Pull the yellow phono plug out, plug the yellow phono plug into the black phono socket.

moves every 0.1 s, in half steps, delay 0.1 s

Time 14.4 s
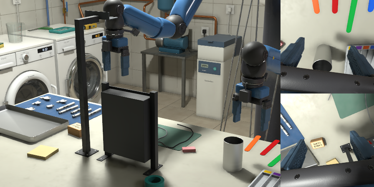C518 R475607650500600500567500426094e533574700 L585635583500600500567500426094e635592643

hold
B503498494
B509492479
B515485463
B519481453
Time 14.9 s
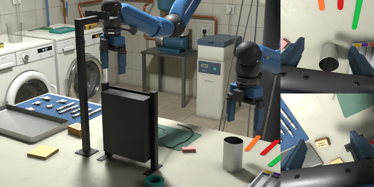C518 R471606657499600500563501423094e530574703 L577634584499600500563501423094e631592642

L488500504 B520481452
B517485461
B509492478
hold
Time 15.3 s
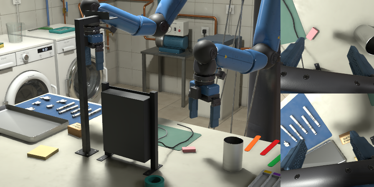C518 R450609679501600500553499415094e518574717 L547635594501600500553499415094e610592643

hold
hold
hold
R489506504
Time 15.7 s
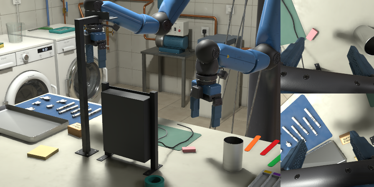C518 R455606678499600500553501415094e518574718 L551634593499600500553500415094e609592643

hold
hold
hold
hold
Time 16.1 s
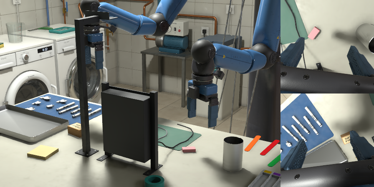C518 R451608680500600500553500415094e518574718 L548635594500600500553500415094e609592643

L505498498498502499460 B500500500
L495500497490508497460
L482500496481518493460
L473500491469530487500
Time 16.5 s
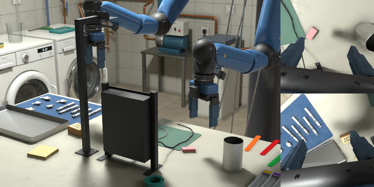C518 R453607679500600500553500415094e518574718 L548635593501600495548495413091e609592644

L469500487458542482460
L469500487455548478460
L471498486456550476473
L473498487458552476500
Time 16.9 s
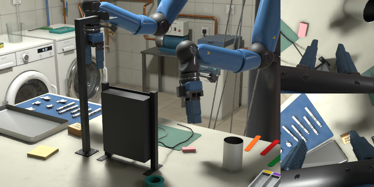C518 R452607679500600500553500415094e518574718 L541635590509592463515462409034e607592647

L472500489460552472500
L469502490463550471500
L467502491464550469500
L468502493465552467500
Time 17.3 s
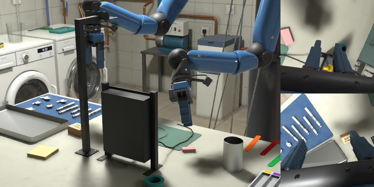C518 R453607679500600500553500415094e518574718 L534635587506575434471438427028e607593650

L470502494466552468500
L472502493467550466500
L470504494467550466500
L469504496468550465500
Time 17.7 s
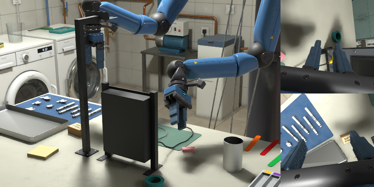C518 R452607679500600500553500415094e518574718 L527635586493555417431437464028e608593652

L468506498467550462500
L468508498466550464500
L470508499468550465500
L470508499469548463500
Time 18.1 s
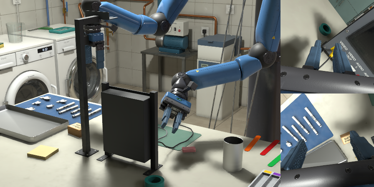C518 R452607679500600500553500415094e518574718 L520637585472537411410457510028e611594653

L471508500469548463500
L473510500472544466500
L477510502474538472500
L483506503481528480500
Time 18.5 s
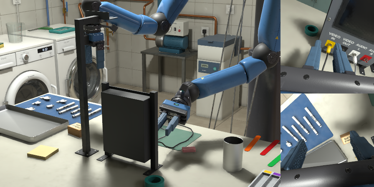C518 R453607679500600500553500415094e518574718 L513639586451528417413488548028e614594653

L490502502488516488500
L496500500495508493500
hold
hold
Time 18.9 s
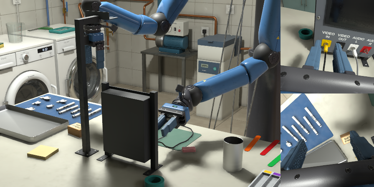C518 R452607679500600500553500415094e518574718 L511640586444526421418500558028e615594653

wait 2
L497506496
L495512493
L491520487
L486526482
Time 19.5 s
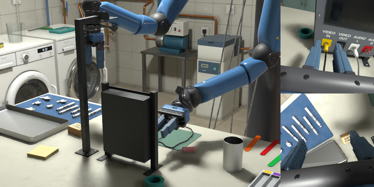C518 R453607679500600500553500415094e518574718 L510641585444526421418500558028e613594653

L484528479502498501500
L482524478
L484520479
L487514481
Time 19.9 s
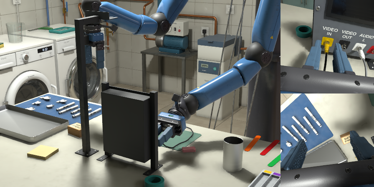C518 R452607679500600500553500415094e518574718 L507647581445526421418499557028e605592649

L490508484
L494504490
L495500496
hold
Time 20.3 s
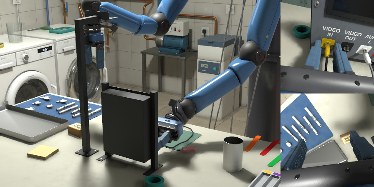C518 R452607679500600500553500415094e518574718 L504650577445526421418499557028e600591647

hold
L502500501
hold
hold
L500498500500500500472
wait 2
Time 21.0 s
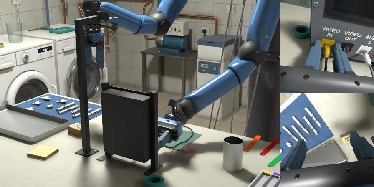C518 R452607679500600500553500415094e518574718 L504649577445526421418499557028e600591647

hold
hold
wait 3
L503500504
L505500507
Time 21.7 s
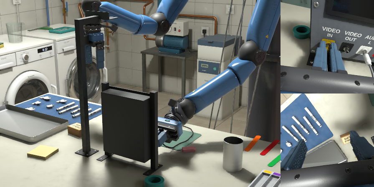C518 R452607679500600500553500415094e518574718 L504649577445526421418499557010e600591647

L508500511
L512500517
L516500523
L518500527
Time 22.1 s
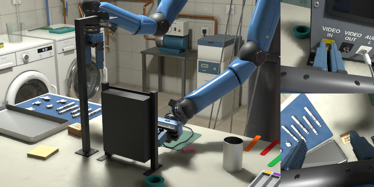C518 R452608679500600500553500415094e518574718 L504649577445526421418499557010e601591647

L513500533
L500498531
L483500527
L471502524
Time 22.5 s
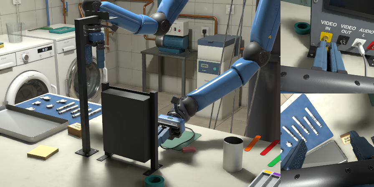C518 R453607680500600500553500415094e518574718 L507649584445526421418499557010e604592650

L466502515498500499500
L468500507
L478498500
L488498497
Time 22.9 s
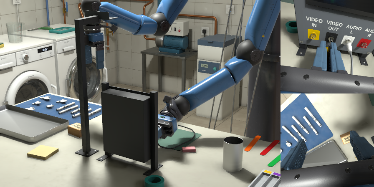C518 R452607679500600500553500415094e518574718 L500650587445525420418500557010e597590649

hold
L501498498
hold
hold
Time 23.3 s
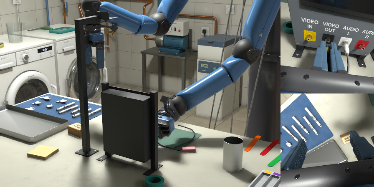C518 R453607679500600500553500415094e518574718 L498649587445526421418500557010e595589649

hold
L498498499
L495498496
L495500493
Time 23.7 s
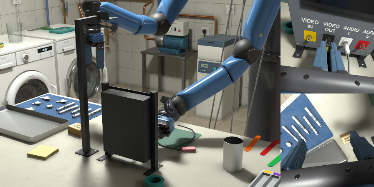C518 R452607679500600500553500415094e518574718 L498650586445526421418500557010e595589649

L495500491
L495500491
L495500493
L495500491
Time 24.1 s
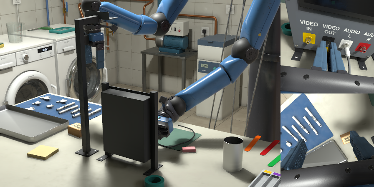C518 R452607679500600500553500415094e518574718 L497649585445526421418500557010e593589648

L492498489
L491498487
L491498487
L490498484
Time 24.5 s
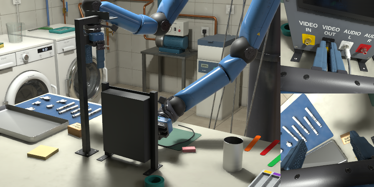C518 R453607680500600500553500415094e518574718 L496649584445526421418500557010e591588647

L487498481
L485498480
L487498481
L497502496500500500500
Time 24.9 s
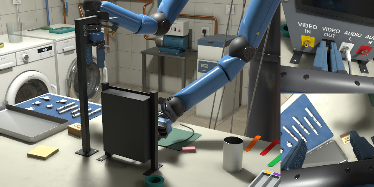C518 R453607680500600500553500415094e518574718 L496649583445526421418500557010e590587646

L497500496
hold
hold
hold
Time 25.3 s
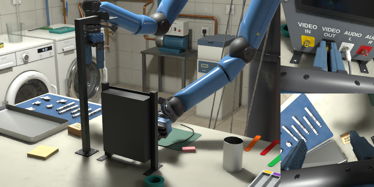C518 R452607679500600500553500415094e518574718 L496649583445526421418500557010e590588647

hold
L499498497
L502498501
L503498504
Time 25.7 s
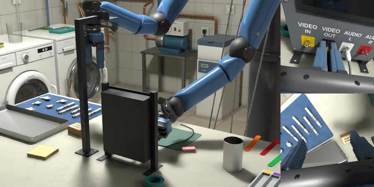C518 R453607679500600500553500415094e518574718 L496649583445526421418500557010e591588647

L505498504
hold
hold
L503498504500500500524
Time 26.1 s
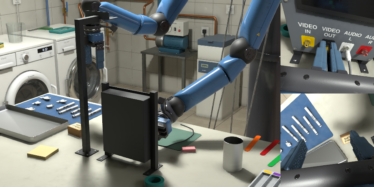C518 R452607679500600500553500415094e518574718 L496649583445526421418500557010e591588647

hold
hold
L503498504
hold
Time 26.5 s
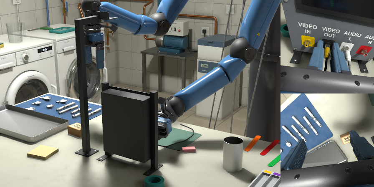C518 R452607679500600500553500415094e518574718 L496649583445526421418500557019e591588647

L505498504
L511490514
L517478524
L527464540
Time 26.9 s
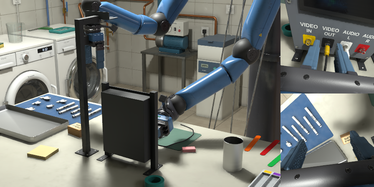C518 R452607679500600500553500415094e518574718 L497648585445526421418500557034e594589648

L535452552499500502500
L538450554
L536454550
L526468537
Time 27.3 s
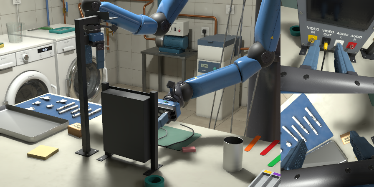C518 R453607679500600500553500415094e518574718 L505638596445526421418500557034e609593653

L517482524
hold
L501498503
hold
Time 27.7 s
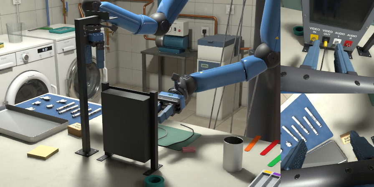C518 R452607679500600500553500415094e518574718 L508634601445526421418500557034e616594655

hold
hold
hold
hold
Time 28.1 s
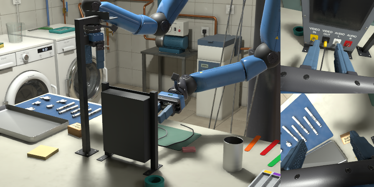C518 R452607679500600500553500415094e518574718 L508634601445526421418500557034e616594655

hold
hold
hold
hold
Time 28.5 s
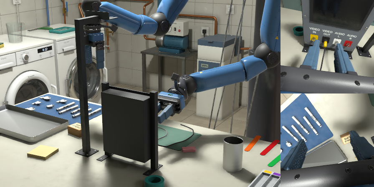C518 R452607679500600500553500415094e518574718 L508634601445526421418500557034e616594655

hold
hold
hold
hold
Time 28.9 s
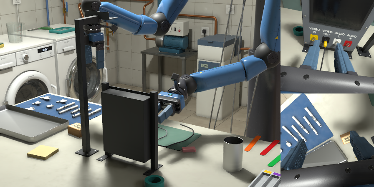C518 R452607679500600500553500415094e518574718 L508634601445526421418500557034e616594655

done
